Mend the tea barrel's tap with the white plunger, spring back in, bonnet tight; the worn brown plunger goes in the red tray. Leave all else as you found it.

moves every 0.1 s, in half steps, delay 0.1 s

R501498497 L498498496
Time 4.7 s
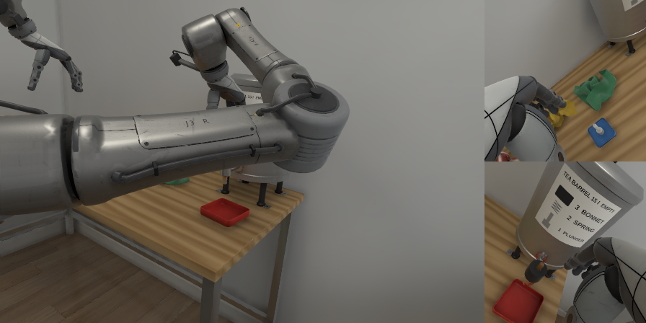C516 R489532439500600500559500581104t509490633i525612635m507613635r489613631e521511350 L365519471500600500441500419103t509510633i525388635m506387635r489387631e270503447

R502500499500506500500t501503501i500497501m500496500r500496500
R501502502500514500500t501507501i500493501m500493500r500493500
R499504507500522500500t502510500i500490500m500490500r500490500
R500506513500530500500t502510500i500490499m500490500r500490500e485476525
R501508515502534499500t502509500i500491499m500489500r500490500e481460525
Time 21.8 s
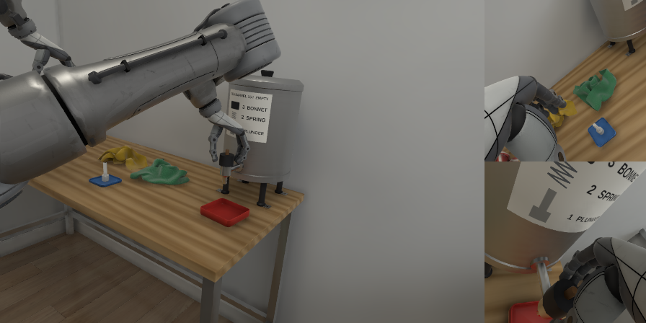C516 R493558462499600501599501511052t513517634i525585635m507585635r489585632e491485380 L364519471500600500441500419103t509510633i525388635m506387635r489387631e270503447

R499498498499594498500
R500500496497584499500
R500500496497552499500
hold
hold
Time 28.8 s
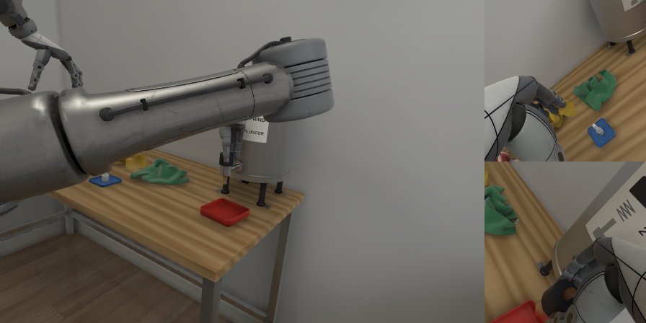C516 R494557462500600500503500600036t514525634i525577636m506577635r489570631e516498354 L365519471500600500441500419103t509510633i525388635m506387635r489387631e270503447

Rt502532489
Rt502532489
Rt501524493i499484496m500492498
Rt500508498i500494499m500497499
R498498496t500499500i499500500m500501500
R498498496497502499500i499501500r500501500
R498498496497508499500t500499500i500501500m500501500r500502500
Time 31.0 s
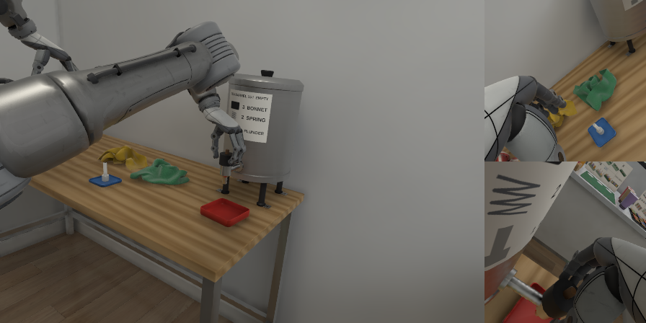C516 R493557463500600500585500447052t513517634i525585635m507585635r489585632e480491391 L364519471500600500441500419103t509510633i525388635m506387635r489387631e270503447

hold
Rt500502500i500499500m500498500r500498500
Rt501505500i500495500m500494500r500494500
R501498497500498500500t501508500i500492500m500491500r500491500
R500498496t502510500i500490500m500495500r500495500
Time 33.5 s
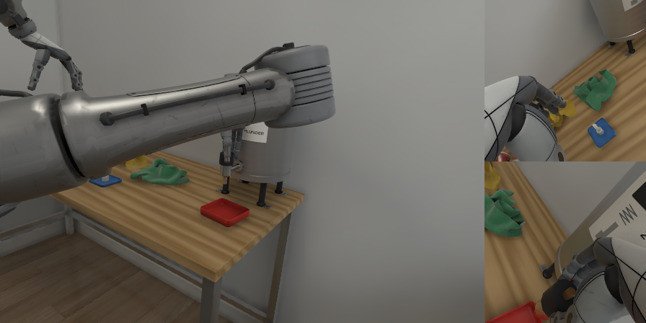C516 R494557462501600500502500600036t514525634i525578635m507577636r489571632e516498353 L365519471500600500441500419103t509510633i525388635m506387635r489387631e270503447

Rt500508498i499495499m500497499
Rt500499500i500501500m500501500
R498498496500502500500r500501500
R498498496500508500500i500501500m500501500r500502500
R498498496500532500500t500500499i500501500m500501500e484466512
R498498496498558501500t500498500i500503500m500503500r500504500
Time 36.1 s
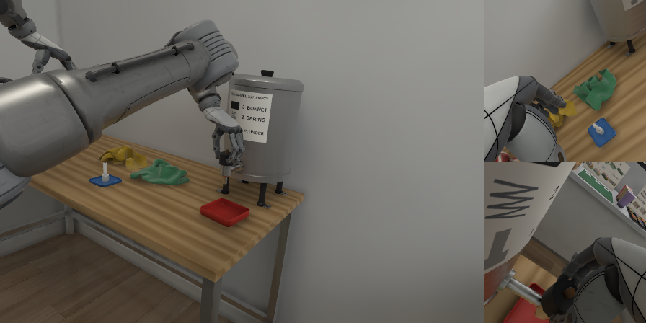C516 R493557462500600500585500447039t514523634i525579635m507578636r489577632e480491391 L365519471500600500441500419103t509510633i525388635m506387635r489387631e270503447

R499498498500470500500t502522494i498485497m500494497
R500498496501442502500t504536487i498476494m499489496
R500496496501420502500t505542483i498472491m499486495
R500496496500406500500t504541483
R501496497503402501500t504542483i497471491m500485496r500498500
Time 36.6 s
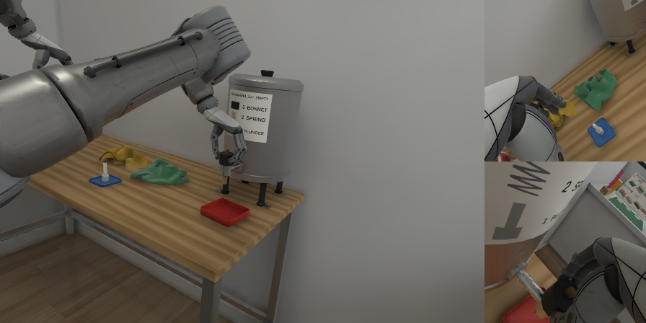C516 R493557462500600499599500484036t515526633i526578635m506578635r489572632e486485384 L364519471500600500441500419103t509510633i525388635m506387635r489387631e270503447

R503496496501402502500t504541483i496471491
R501498497501402502500t504539485i496473492m500486496e563500428
R501498497501400502500t503535487i496476493m500488496
R500498496501400502500t502531489i498479494m500489496
R501498497501402502500t502527491i498480495m500490497
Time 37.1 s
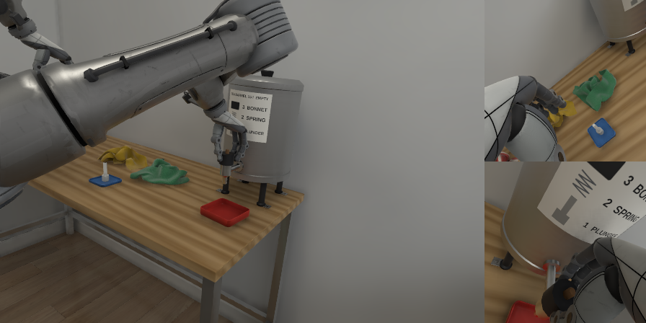C516 R493557462501600499571500571036t515526634i525578636m506577635r489571632e503482364 L365519471500600500441500419103t509510633i525388635m506387635r489387631e270503447

R501498497502408504500t501525492i498482495m500491497
R501498497502418504500t501525493i498482496
R501498497501450502500t501525492
Rt502528491i498480495
R498498496501498502500t502529491m500491497
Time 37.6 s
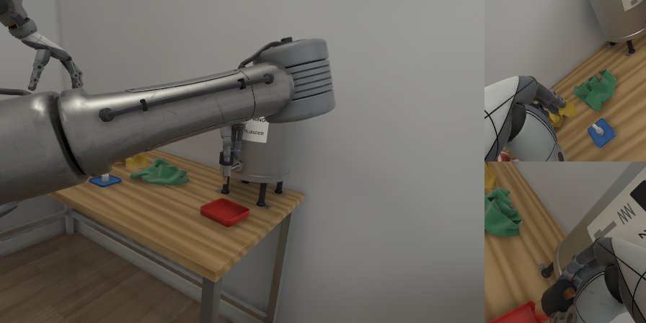C516 R494556462501600500502500600036t514525634i525578636m506577635r489571632e516497354 L365519471500600500441500419103t509510633i525388635m506387635r489387631e270503447

Rt502530491m500490497
Rt501523494i499484496m500492498
R498498496500502500500t500508498i500494499m500497499
Rt500499500i500501500m500501500
R498498496500502500500r500501500
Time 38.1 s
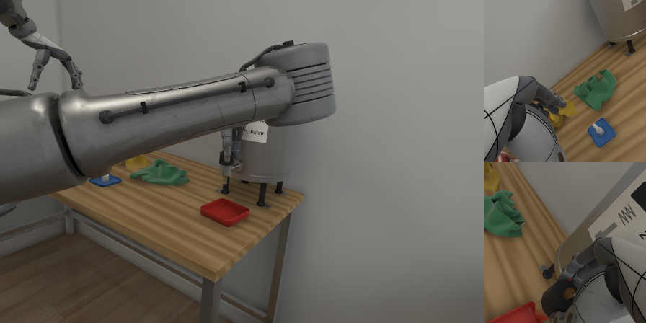C516 R494556462500600500502500600037t514525634i526578636m506577635r489571632e516498353 L365519471500600500441500419103t509510633i525388635m506387635r489387631e270503447

R498498496500506500500m500501500r500502500
R498498496500530500500t500499500i500501500m500501500
R498498496498558501500t500498500i500503500m500503500r500504500
R498498496498582501500t499493500i500506500m500506500r500508500e451430541
R499498498499596498500t499494500m500507499r500512500
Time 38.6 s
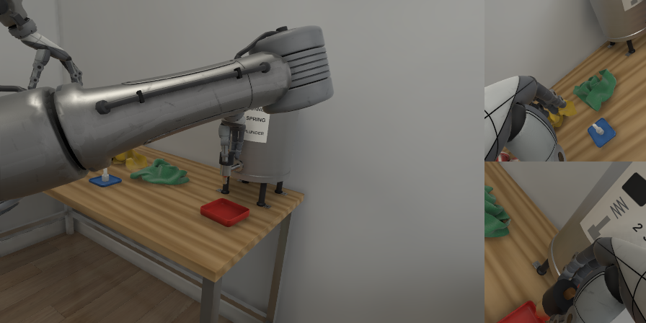C516 R493557462499600500524500597043t514522634i525581636m506581636r489573632e513492355 L365519471500600500441500419103t509510633i525388635m506387635r489387631e270503447

R499496498498600496500i500502499m500504499
R502496499498602496500t500499500m501500500
R502498499499602498500
R501498497499602498500m500498500
R499498498498602496500
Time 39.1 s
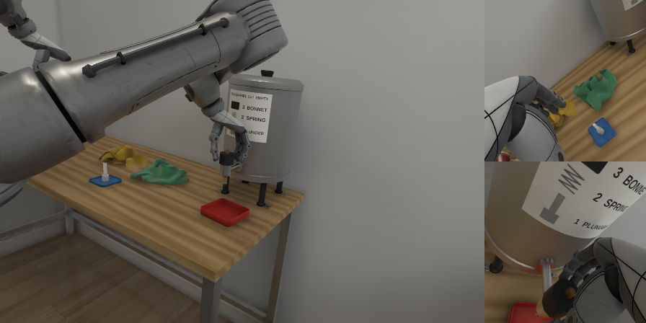C516 R493556462498600501596502529053t513516634i525585635m507586635r489585632e493481376 L365519471500600500441500419103t509510633i525388635m506387635r489387631e270503447

R499498498498600496500
R499500498497594499500
R499500498497582499500
R500500496499550498500
R500500496499518498500
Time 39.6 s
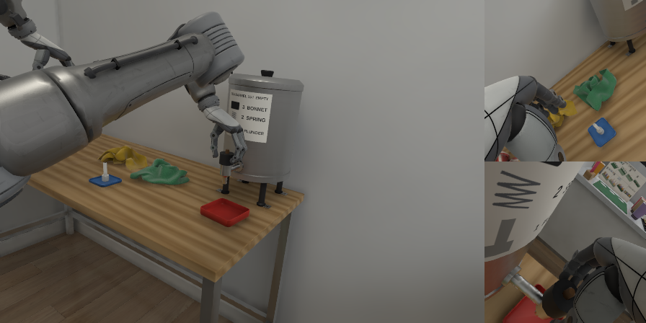C516 R493556463499600500588501453052t513516634i525585635m506585635r489585632e481489390 L364519471500600500441500419103t509510633i525388635m506387635r489387631e270503447

hold
hold
Rt500502500i499499500m500499500r500498500
R501498497500498500500t501505500i499495500m500495500r500494500
Rt501508500i500492500m500492500r500491500
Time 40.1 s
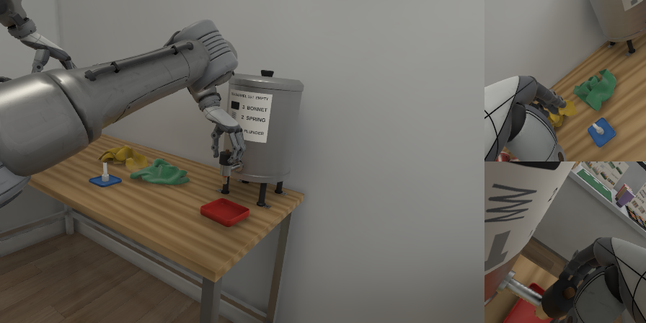C516 R493556463500600500584500446051t513517634i525584635m506584635r489584632e480490392 L364519471500600500441500419103t509510633i525388635m506387635r489387631e270503447

R500498496500498500500t502510500i500490500m500490500r500494500
Rt500504500i500499500m501500500
R498498496500494500500t501517496i499492498m500498498
R498498496500468500500t503534489i498483496m500493497
R500498496501442502500t504541483i498476493m499488496
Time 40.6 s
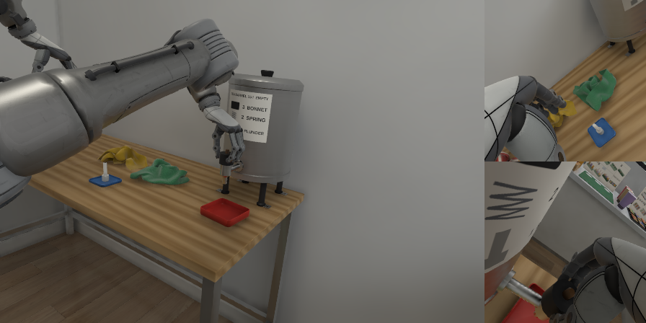C516 R493557462500600499587500451037t515526634i525579635m507579635r489577632e481488390 L365519471500600500441500419103t509510633i525388635m506387635r489387631e270503447

R502496495501420502500t504538484e540458450
R505496496502406499500t504540483i498472491m500484495r500497500
R503496496503400501500t504540483r500496500
R503496496501400502500t504540483m500485496
R504496498501400502500t504540484i497473492
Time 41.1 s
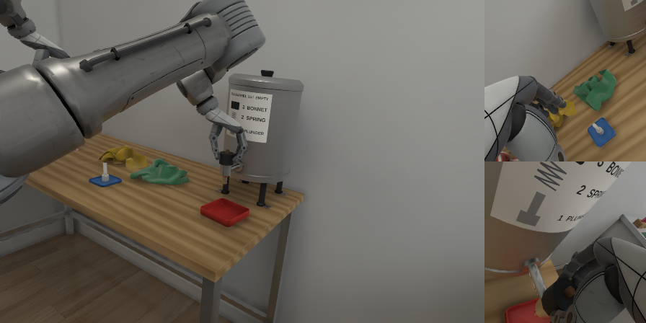C516 R493556462500600500598500521035t515527633i526579635m506578634r489574632e492480376 L364519471500600500441500419103t509510633i525388635m506387635r489387631e270503447

R501494497501400502500t504538484i497474492m500486496
R501494497501400502500t503536486i497476493m500487496
R501496497501402502500t503533488i497478494m500488497
R501498497502408504500t502532489
R502498499504420503500t502530490i498479495m499489497
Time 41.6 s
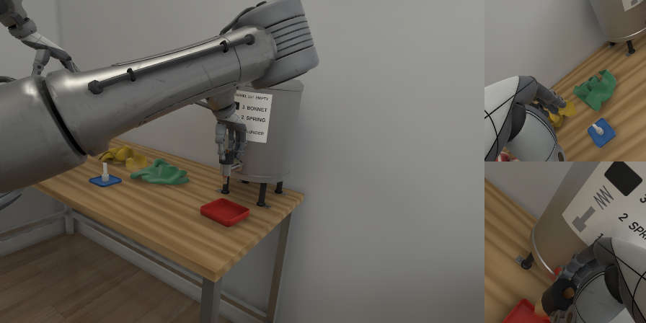C516 R493556462501600499531501595036t515527634i525579635m507578635r489573632e513491356 L365519471500600500441500419103t509510633i525388635m506387635r489387631e270503447

R504498498504450503500t502529490i498480495
Rt502529490
Rt502529491
Rt502531489i498478494
Rt502533488m500488496
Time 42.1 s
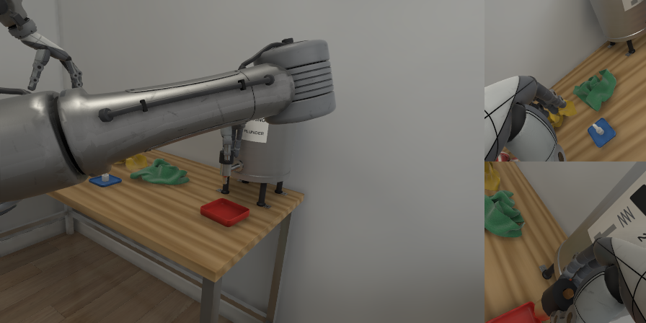C516 R493556462500600500502500600036t515526634i525579635m506578635r489573632e516497353 L365519471500600500441500419103t509510633i525388635m506387635r489387631e270503447

R501494497t502533488 L503500496t500498500i500502500m500502500r500502500e510508511
R501474497t502534488i498477494e495488503 L522502496t501495501i500505501m500505500r500505500e531520538
R500452496t502534487 L546508494500502500500t501492500i500508500m500508500r500508500e559528563
R502434495t502534487 L574512492500504500500t501491500i500509500m500510500r500510500e590534583
R505426491500502500500t502534487 L596514488500504500500t502490500i500510500m500511500r500510500
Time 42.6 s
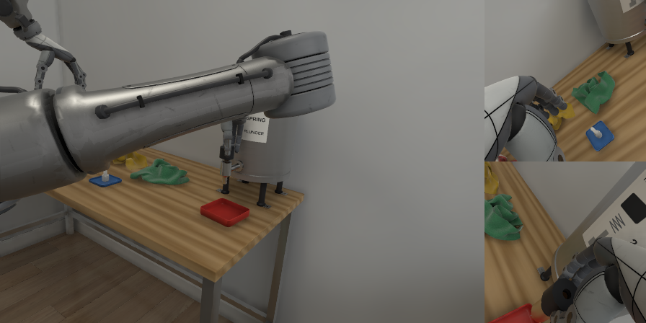C516 R493549462500600500502500600036t515527634i525579635m506578635r489573632e515493352 L371521471500600499440500420092t510503634i525395636m506394635r489394631e281508459

R529440468500510500500t502534488 L607514487503506501500t502490500i500510500m500511500r500511500
R554464441500520500500t502533488 L608514484502506499500t502490500i500510500m500511500r500511500e617508560
R568482424500524500500t502533488 L607514483502504499500t502489500i500510500m500511500r500511500e608502546
R572490419500524500500t502533489 L606514485502504499500t502489500i500510500m500511500r500510500e598490533
R571492422498526501500t501532489i498478494 L605516488501506497500t502489500i500511500m500510500r500510500e598492524
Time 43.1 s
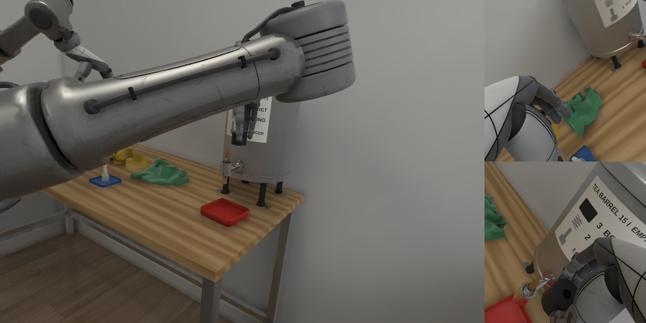C516 R504538451500600500514499599036t515527634i525579635m506578635r489573632e517488341 L397525468499600500437499422062t512489634i525410636m506410635r489410631e307510473

R570494423498526501500t501532489m500489497 L604516491501506497500t502490500i500511500m500510500r500511500
R570494423498526501500t501531489 L602518491t501492500i500505500m500505500r500505500
R572494424498526501500t501531489e505496436 L604518491499504498500t500498500i500505500m500505500r500505500
R571492422500526500500t501531489e501494437 L604518491499506498500t500498500
R570492423499526498500t501531489 L604516491501506497500m500501500
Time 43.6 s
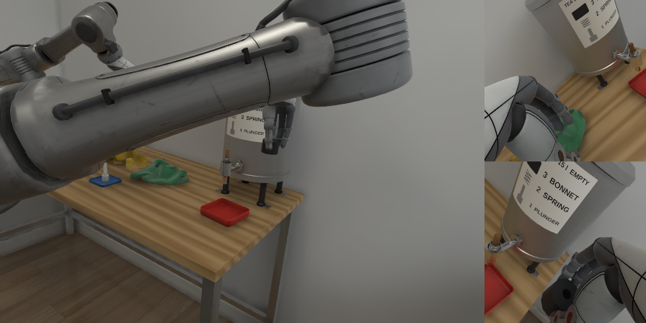C516 R526537429499600500541500591036t515526634i526579635m506578635r489573632e520486316 L430530465498600500433498426035t514475634i525424636m506424635r489423631e341510478

R568492424499526498500t501531489 L602516491t501489498i499507498m500503499
R570492423497526499500t501531489 L602518491500504496500t500499500i500501500m500501500
R569494425498524501500t501531489 L603518493500504496500t500497500i500502500m500502500
R564492430500524500500t501531489 L601518494501504497500t499504501i501497501m500499500
R552492442499520498500t501531489 L601516494501506497500m500499500e586516475
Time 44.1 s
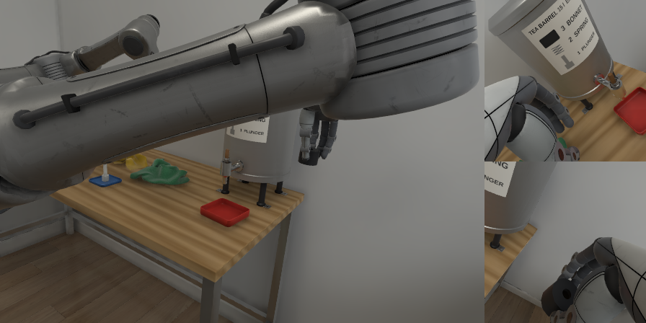C516 R543535410499600500559500580036t515526634i526579635m506578635r489573632e520487302 L456535463499600500430499428028t515471633i524428635m506426635r489425631e362511476

R537494456499514498500t501531490m500489497 L601518494
R518496478497508499500t501531490 L599518495500504496500i500499500
Rt501531489 L595516495500504496500
Rt501531489i497479494 L576514497500504496500
Rt501531490 L555510499
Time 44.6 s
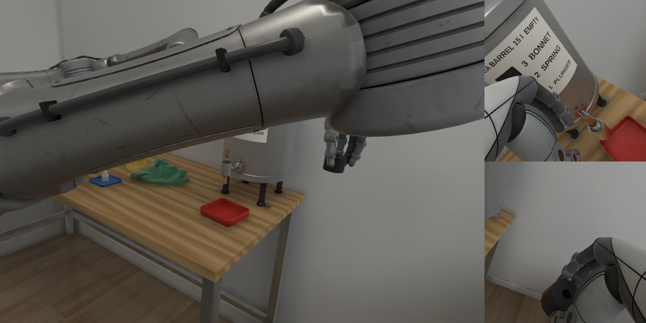C516 R553535400500600500568500573036t515526634i526579635m506578635r489573632e519488296 L484539461498600500427499431031t515473634i525426635m506425635r489425631e385512466

R495496498t501531489 L527504501
Rt501532489i498478494 L505500502
Rt501533489
Rt501533488m500488496
Rt501533488
